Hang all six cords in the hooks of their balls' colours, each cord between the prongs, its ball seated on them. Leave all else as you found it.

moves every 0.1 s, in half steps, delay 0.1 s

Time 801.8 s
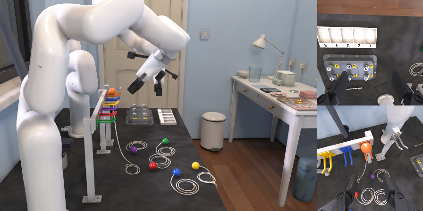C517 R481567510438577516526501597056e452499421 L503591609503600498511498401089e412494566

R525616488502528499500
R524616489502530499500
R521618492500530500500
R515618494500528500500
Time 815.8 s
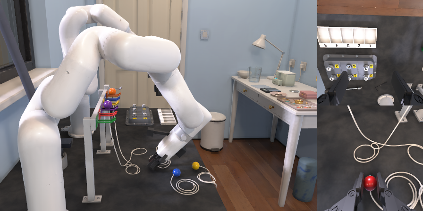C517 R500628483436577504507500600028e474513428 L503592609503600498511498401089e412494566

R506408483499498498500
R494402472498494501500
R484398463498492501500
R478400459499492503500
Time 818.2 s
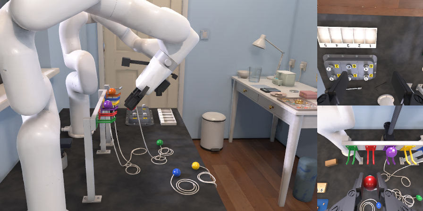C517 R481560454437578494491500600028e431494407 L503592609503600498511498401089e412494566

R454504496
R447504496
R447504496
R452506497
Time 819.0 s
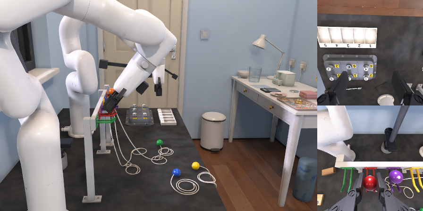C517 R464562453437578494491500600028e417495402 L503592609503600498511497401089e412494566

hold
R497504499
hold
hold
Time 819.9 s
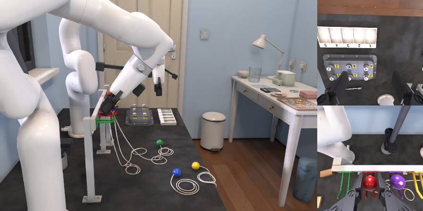C517 R462563453437578494491500600032e415495402 L503591609503600498511498401089e412494566

hold
hold
hold
hold
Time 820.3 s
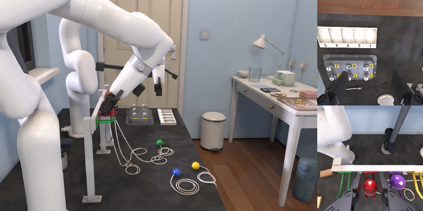C517 R462563453437578494491500600038e415495402 L503592609503600498511498401089e412494566

hold
hold
hold
hold
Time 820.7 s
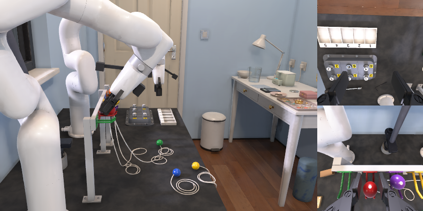C517 R462563453437578494491500600038e415495402 L503592609503600498511498401089e412494566

hold
hold
hold
hold
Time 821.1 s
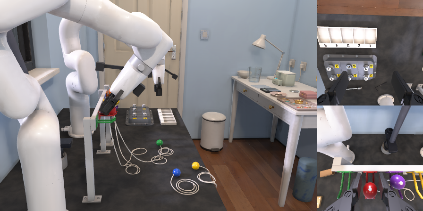C517 R462563453437578494491500600038e415495402 L503592609503600498511498401089e412494566

L499500498500500500467
R502492499 L500504487499502498500
R504480499 L499508475500508496500
R513450500500502500500 L498512456501518491500
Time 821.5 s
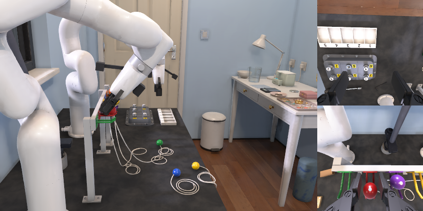C517 R462562453437578494491500600038e415495402 L503592608503600497510497401086e411494565

R521428494500504500518 L498514443501526485500
R543428471500516500500 L498518437500532483500
R560450443498528501500 L498518439499534481500
R570474420498538501500 L496516439499534481500
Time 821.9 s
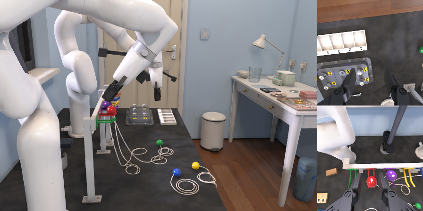C517 R466551451438578497495500600038e417495402 L503595598511599497494497400057e406494560

R566492415500540500500 L496516439497532480500
R565504407500542500500 L496518439495532481500
R565508405500540500500 L497518441495534481500
R564512403499540498500 L496518439493534481500
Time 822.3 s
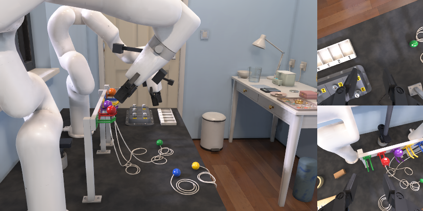C517 R480548434439578514522500597056e419494402 L502598586522597491471498404056e399495557

R563514406499540498500 L496520439491534482500
R557514412497538499500 L498520439491534482500
R551514419498536501500 L498520439491534482500
R542510435499528498500 L497520441490532485500
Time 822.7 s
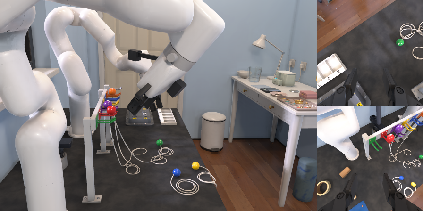C517 R493551416446578530548500588056e425494402 L502602574531593480449499414056e396495559

R533510451499518498500 L498520443488532485500
R521504471 L498522443488532485500
R509504484 L498522445487532488500
R502500495500500500500 L501522446487532488500
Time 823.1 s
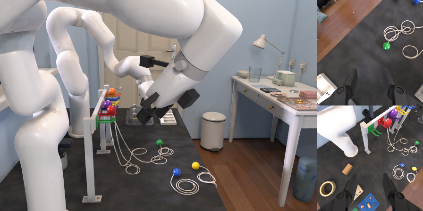C517 R499553405451579537560500580056e430494401 L501606562535588467431500428056e398494563

L502524450487532488500
L504526449485530489500
L505528451486528490500
L506530455489522493500
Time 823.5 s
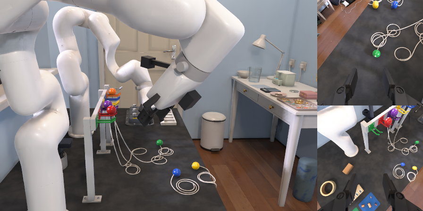C517 R500553404451579537560500580056e430494401 L502611550532580450416500446056e409494566

L507530463494514496500
L506522476
L504512488
L501504497498500501500
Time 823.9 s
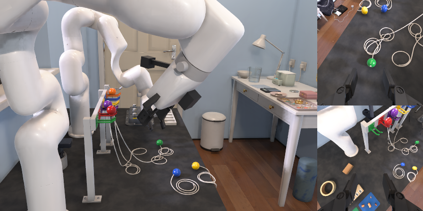C517 R500553405451579537560500580056e430494401 L503616544529577444411500454056e416494567

hold
L500500500500500500500
hold
L500500500
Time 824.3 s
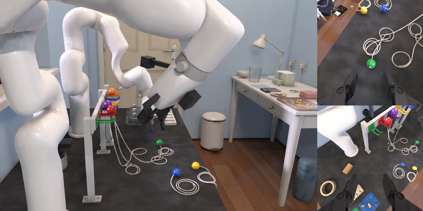C517 R500553404451579537560500580056e430494401 L503617544529577443411500454056e417494567

L501506497
L503516490
L507530478
L510542470
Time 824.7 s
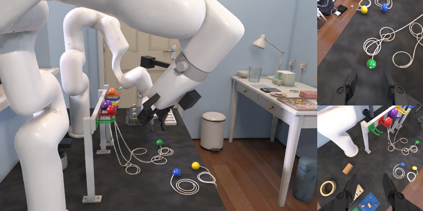C517 R500553405451579537560500580056e430494401 L504618543529577444411500454056e418495567

L511548468
L513542472
L509530478500500500466
L506516487
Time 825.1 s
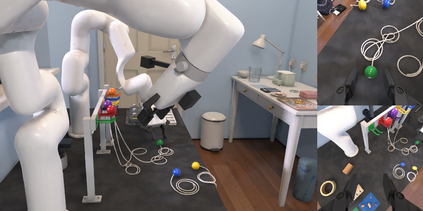C517 R500553405451579537560500580056e430494401 L506628536529577443411500454056e431498566

L504506494
hold
L500502500
hold
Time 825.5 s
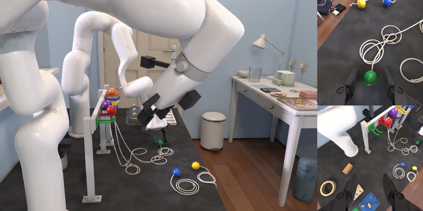C517 R500553404451579537560500580056e430494401 L507629535529577443411500454052e432498566

hold
hold
hold
hold
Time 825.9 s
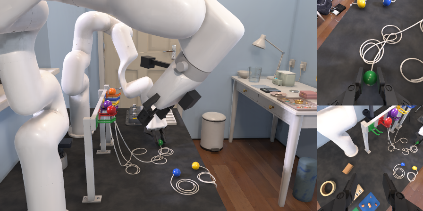C517 R500553405451579537560500580056e430494401 L507629535529577443411500454028e433498566

L499490503
L497478503
L496450501500502500490
L493424492500506500500
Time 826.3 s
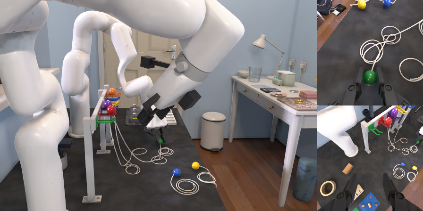C517 R500553405451579537560500580056e430494401 L507627536529577444411500454028e430498566

L492410469500518500500
L490412440500530500500
L492422422500538500500
L492428416500542500500
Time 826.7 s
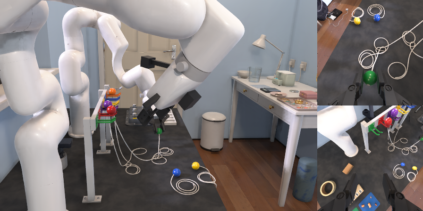C517 R500553404451579537560500580056e430494401 L505609528522577440406501467028e413494565

L490436412501542502500
L491436407500542500500
L490438405498542501500
L487438404498544501500
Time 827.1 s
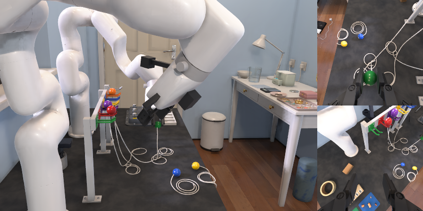C517 R500553405451579537560500580056e430494401 L503596510504578437400501495028e413494564

L487440404501542502500
L483442399501542502500
L484444401500542500500
L482444400498542501500
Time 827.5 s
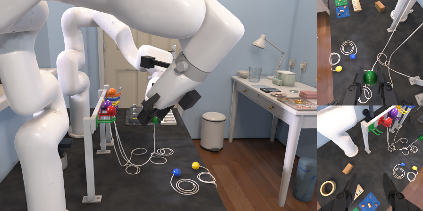C517 R500553405451579537560500580056e430494401 L501586493487578439402500520028e417494563

L480444401498542501500
L479446403500542500500
L476446402500542500500
L474448403500542500500
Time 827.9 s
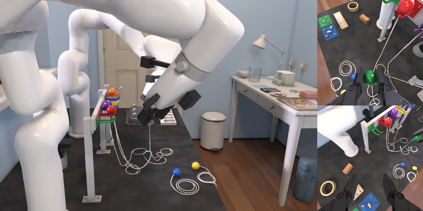C517 R500553405451579537560500580056e430494401 L497575474470578445412500548028e427497559

L474452407500540500500
L470454409500540500500
L465458413498536501500
L464464417498532501500
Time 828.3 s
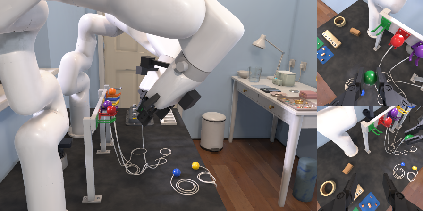C517 R500553405451579537560500580056e430494401 L491564453455578457431500573028e442505549

L465476434500522500500
L466486451500514500500
L477494472
L487500488
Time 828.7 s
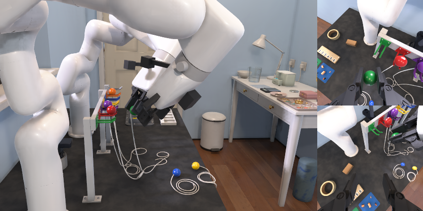C517 R500553405451579537560500580056e430494401 L485560441449578464442500581028e446509544

hold
hold
hold
hold
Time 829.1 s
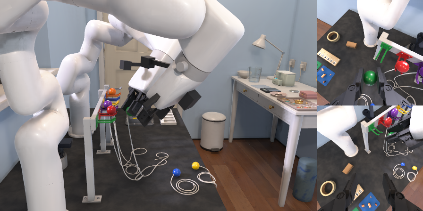C517 R500553404451579537560500580056e430494401 L483560440449578464442500582028e445509543

hold
hold
hold
hold
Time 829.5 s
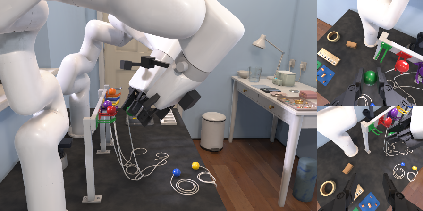C517 R500553404451579537560500580056e430494401 L483560440449578464442500582028e445509543

hold
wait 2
L491500499
L480502497
L464502496
